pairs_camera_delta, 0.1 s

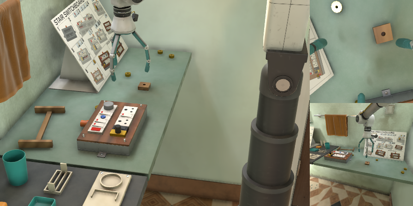R -105 -119 1628, 1 87 48, 54 40 -74, 137, tips 0 -75 200, 65 38 200, -65 37 200. Base. Camera 779, -1 -87 -49

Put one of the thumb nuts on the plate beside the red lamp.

position x=+1 y=-38 z=+69 rotation rx=+0.2 ry=-15.3 rz=-8.2 grip=-20 thumb thumb_x=+0 thumb_y=+11 thumb_z=+0 index index_x=-9 index_y=-6 index_z=+0 middle middle_x=+10 middle_y=-6 middle_z=+0 | base forward=+0 left=+0 turn_left=+0.0
